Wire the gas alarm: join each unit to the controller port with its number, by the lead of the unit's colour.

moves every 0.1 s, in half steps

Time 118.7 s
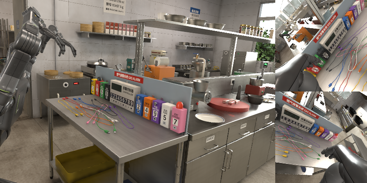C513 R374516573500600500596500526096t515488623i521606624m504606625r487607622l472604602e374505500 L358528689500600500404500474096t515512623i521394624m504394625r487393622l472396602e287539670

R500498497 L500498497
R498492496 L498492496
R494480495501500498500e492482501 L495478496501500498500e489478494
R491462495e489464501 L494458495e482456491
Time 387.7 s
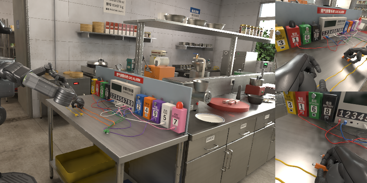C513 R385628662469587539578500562000t518535605i519557607m507544568r490540561l479539555e398578551 L337597709522574437405500468010t517471607i517435608m506457575r490460567l478461559e251586681

R524422488498514499500t501513494i503488494m500500497r500500497l500500498
R551436473498530499500t500508496i501492496m500500497r500501497l500501498
R572458459497544500500m500500497l500501498e507462475
R590480448497554500500m500500497r500501498l500501498e503466477
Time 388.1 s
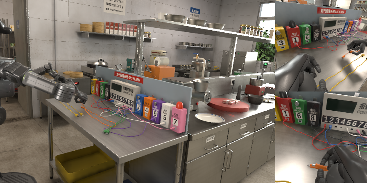C513 R394618658476587543588501548001t518535606i518557608m507544564r490541558l479540553e399571547 L337597709522574437405500468010t517471607i517435608m506457575r490460567l478461559e251586681

R594492446496558499500t501509496m500501498r500501498e502474481
R596498448496558499500
R596498448496560499500t501510495i502491495r499502499l500501499
R597498449496560499500t501509496
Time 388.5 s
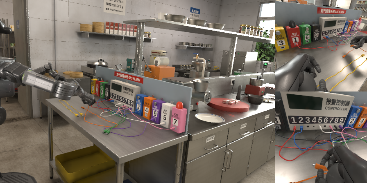C513 R413617648493588547599502512001t518535606i518557608m507545562r490542556l478541551e399567544 L337597709522574437405500468010t517471607i517435608m506457575r490460567l478461559e251586681

R595498449496560499500t501510495
R595498449496558499500t501509496
R595496449496558499500t501511494i501490494
R596496450496558499500t501510495i501491495
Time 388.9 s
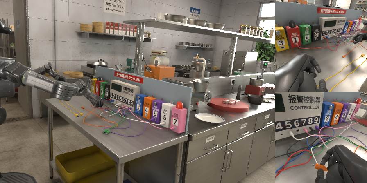C513 R432617638510589544596502474001t518535606i518557608m507545562r490543556l478542551e399568545 L337597709522574437405500468010t517471607i517435608m506457575r490460567l478461559e251586681

R595498452496558499500t501511494i502490494
R595496452496558499500t502513493i503488493e503518535
R591496454496556499500t502515492i503486492e502516540
R572496462497546500500t502516491i503485490
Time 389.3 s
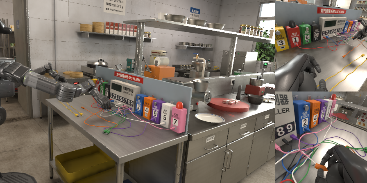C513 R451617629525590534580501440001t518535606i519557607m507545562r490543556l478542551e400572551 L337597709522574437405500468010t517471607i517435608m506457575r490460567l478461559e251586681

R552498472498534499500t502518490i504483489
R528498484498518499500t502517490i503484490
Rt501513493i502488493m500500499r500501499
Rt501508496i502492496
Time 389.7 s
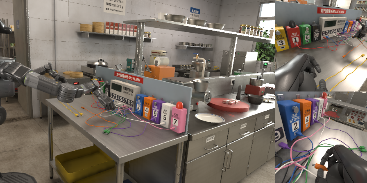C513 R459618625530591529570500428001t518535606i520557607m507545562r490543555l478542550e400573555 L337597709522574437405500468010t517471607i517435608m506457575r490460567l478461559e251586681

Ri501492496
hold
Rt501509496m500500501
R497496500
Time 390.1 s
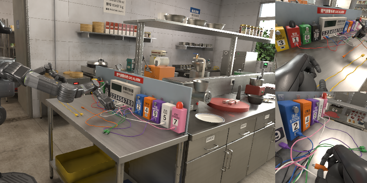C513 R459618625530591529570500428001t518535606i519557608m507545562r490544555l478542550e400573555 L337597709522574437405500468010t517471607i517435608m506457575r490460567l478461559e251586681

hold
R497494500
hold
hold
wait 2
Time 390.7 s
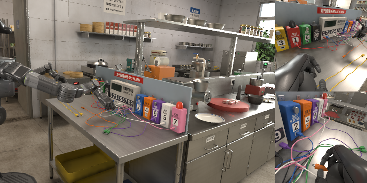C513 R459617625530591529570500428001t518534606i519557608m507545562r490544555l478542550e400573555 L337597709522574437405500468010t517471607i517435608m506457575r490460567l478461559e251585681

B503493498
B507481494
B512467490
B515457487
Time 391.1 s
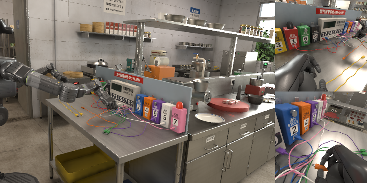C513 R465616622531591529569499427001t518534606i519557608m507545562r490544555l478542550e407573552 L344597708521574436405501469010t517471607i517435608m506457575r490460567l478461559e260585680

B518449485
B519445484
B519446484
B517452485
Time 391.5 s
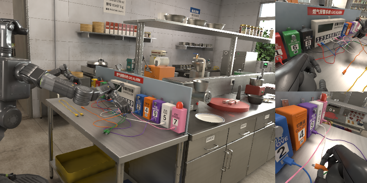C513 R492618610532591527565500424001t518534606i519557608m507545562r490544555l478542550e428573543 L375597701518574436404500473010t517471607i517435608m506457575r490460567l478461559e287585677

B514461488
B510472491
B505486496
hold
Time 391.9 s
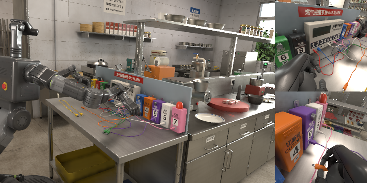C513 R506618602532591527563500423001t518534606i519557608m507545563r490544555l478542550e440573537 L391597696516575435403500476010t517471607i517435608m506457575r490460567l478461559e302586676

hold
hold
R501502498500502500500
R504504498
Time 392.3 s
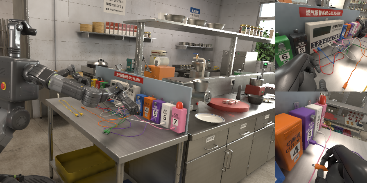C513 R504617603533591526563500423001t518534606i519557608m507545563r490544555l478542550e440573538 L390597697517574435403501476010t517471607i517435608m506457575r490460567l478461559e302586676

hold
hold
hold
hold
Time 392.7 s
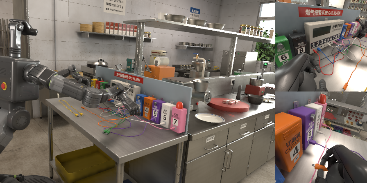C513 R505617603533591526563500422001t518534606i519557608m507545563r490544555l478542550e440573538 L390597697516574435403500476010t517471607i517435608m506457575r490460567l478461559e302585676

hold
hold
R511506506499506502500
R524514511498512503500
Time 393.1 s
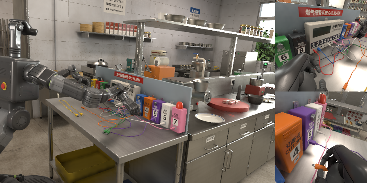C513 R506618603533591525561500421001t518534606i519557608m507545563r490544555l478542550e440574539 L390597697516574435403500476010t517471607i517435608m506457575r490460567l478461559e302585676

R535522520496518505500
R540520523494516505500
R536514525495512504500
R528506519t502511494i501490494r500500501
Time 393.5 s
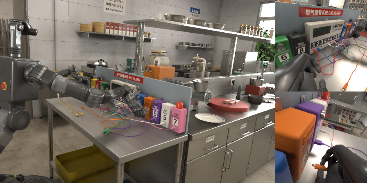C513 R514622607532593519554499416001t518534606i519557608m507545563r490544555l478542550e440578553 L390597697516574435403500476010t517471607i517435608m506457575r490460567l478461559e302585676

R514500511t503513493i502488493
R503496502501500498500t502509496i502492496
hold
R498496499
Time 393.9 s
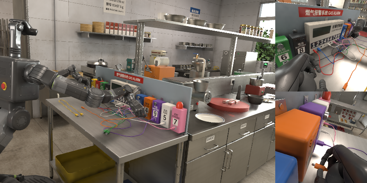C513 R515623608532593519553499415001t519534606i520557608m507545563r490543556l478542550e440578556 L390597697516574435403500476010t517471607i517435608m506457575r490460567l478461559e302586676

Ri501492495
hold
R499496502500496500500
R504496505500492500500
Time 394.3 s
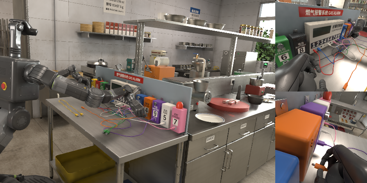C513 R515623609532593520555499416001t519534606i519557608m507545563r490543556l478542550e440578556 L390597697516574435403500476010t517471607i517435608m506457575r490460567l478461559e302586676

R507496508500490500500
R507496508
R505496506
R504496505
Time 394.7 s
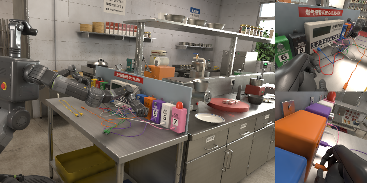C513 R517623610531593521557499418001t519535606i519557608m507545563r490543556l478542550e440578557 L390597697516574435403500476010t517471607i517435608m506457575r490460567l478461559e302586676

R504496505t501510495i501491495
Rt502512494i502489494
R500496503500500500500t502514493i502488493
Rt503516492i502486491
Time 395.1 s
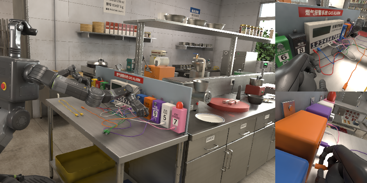C513 R517623610531593520557499418000t518535606i524557608m507545563r490543556l478542550e440578557 L390597696516574435403500476010t517471607i517435608m506457575r490460567l478461559e302585676

R499496504t503517491i499483488
Rt504519489i500482487
Ri503483488
Ri504483489
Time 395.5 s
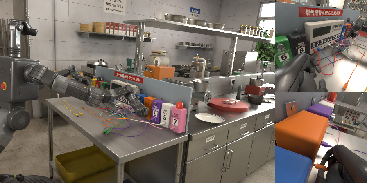C513 R517623611531593521557499418000t517536606i519556607m507545563r490543556l478542550e440578558 L390597697516574435403500476010t517471607i517435608m506457575r490460567l478461559e302585676

Rt505521487i504481487
R500498500501500498500t505524484i505479484
R500498500502498497500i505478484
hold
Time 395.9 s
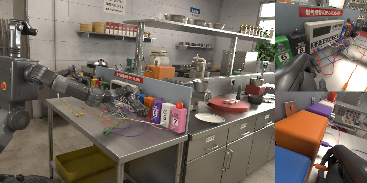C513 R517623611532592521558499418000t517536605i519556607m507545563r490543556l478542550e440578557 L390597697516574435403500476010t517471607i517435608m506457575r490460567l478461559e302585676

R502496501501500498500t506524484
R504496505500504500500
R507496508500508500500
R507496510500508500500
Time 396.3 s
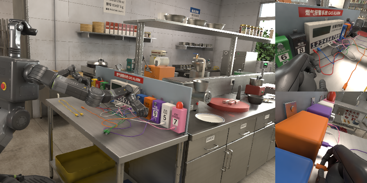C513 R518623611532592521556499417000t517536605i519556607m507545563r490543556l478542550e440578559 L390597696516574435403500476010t517471607i517435608m506457575r490460567l478461559e302585676

R510496510500508500500
R511496511500508500500
R513496513501508498500
R513496515501508498500t506524484
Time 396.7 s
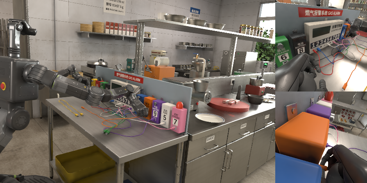C513 R519623611534592519551499414000t514536605i519557607m507545563r490543556l478542550e439578563 L390596696516574435403501476010t517471607i517435608m506457575r490460567l478461559e303585676

R514496518501508498500
R512496517
hold
R502496504500488500500
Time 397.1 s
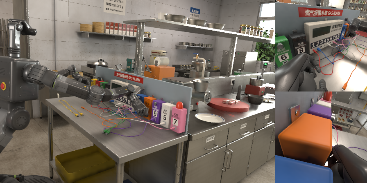C513 R520623612534592518548499412000t512537605i519557607m507545563r490543556l478542550e439578567 L390596696516574435403501476010t517471607i517435608m506457575r490460567l478461559e303585676

R497496498500478500500
R495498496502480501500
hold
hold
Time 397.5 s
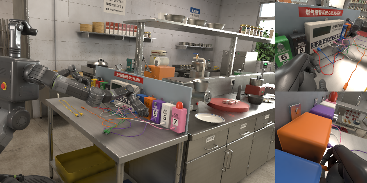C513 R519623612532592522557500418000t514537605i519557607m507545563r490543556l478542550e440578560 L390597697516574435403500476010t517471607i517435608m506457575r490460567l478461559e303585676

R498496503500498500500
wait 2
Rt503513493i502487493
Rt499500500i500499500
Rt500499500i499500500
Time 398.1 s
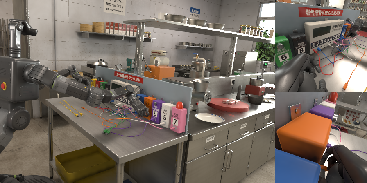C513 R519622612532592522557499418001t514536606i520557608m507545563r490543556l478542550e440578560 L390597697516574435403500476010t517471607i517435608m506457575r490460567l478461559e302585676

Rt500499500i498501500
Rt501498499i500501499
Rt501497500i500502499
Rt502494500i500506499m500499504r500498503l500499503
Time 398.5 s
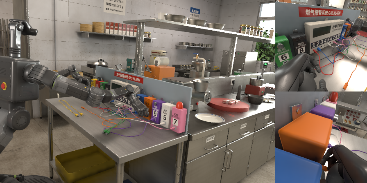C513 R519623612532592522557500418004t514534605i519560608m507545563r490543556l478542550e440578560 L390597697516574435403500476010t517471607i517435608m506457575r490460567l478461559e302586676

Rt502496501i499506500m500499506r500499503
Rt502498501i499504501m500500506r500498506l501498506
Ri500500501m500500506r500499504l501499503
Rt501500500i500499500m500500505r500500504
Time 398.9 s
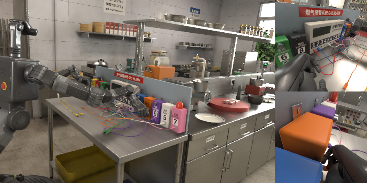C513 R519623612532592522557500418011t516529606i518565608m507544569r490541561l478540555e440578560 L390597697516574435403500476010t517471607i517435608m506457575r490460567l478461559e302586676

Rm499499504r500500502l500500502
Rr500500502l500500503
Rr500500502l500500502
R495488496m500500501r500500502l500500502
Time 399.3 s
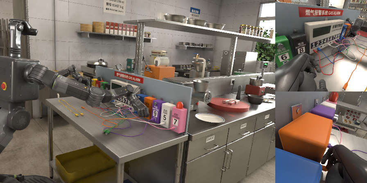C513 R519623612532592522557500418010t517529606i518564607m506543573r490541565l478539558e440578560 L390597697516574435403500476010t517471607i517435608m506457575r490460567l478461559e302586676

R490470493r500499501
R475446483r500499501l501500501
R454430467e510474437
R430430466500488500500
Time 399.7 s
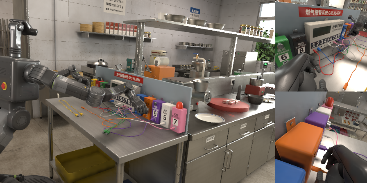C513 R516615609532592522557500418010t517529606i518564607m506543574r490540566l479539560e441576554 L390597697516574435403500476010t517471607i517435608m506457575r490460567l478461559e302586676

R408446482503468500500
R391468507504450501500
R388486525504438501500
R391498537504432501500
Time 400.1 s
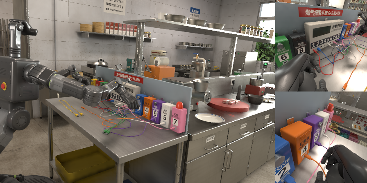C513 R497608609526591532577500436010t517529606i518564607m506543574r490540566l479539560e441570535 L390597697516574435403500476010t517471607i517435608m506457575r490460567l478461559e302586676

R391502543506430502500
R391504543506430502500
R391502543507430500500
R390502544507430500500
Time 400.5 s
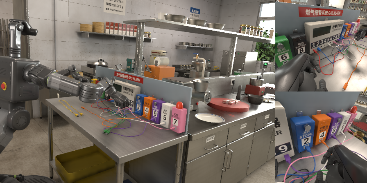C513 R477608617509590542597502476010t517529606i518564607m506543574r490540566l479539560e439563524 L390597697516574435403500476010t517471607i517435608m506457575r490460567l478461559e302586676

R390502544507430500500
R392504545507430500500
R394504542507430500500
R395502545507430500500
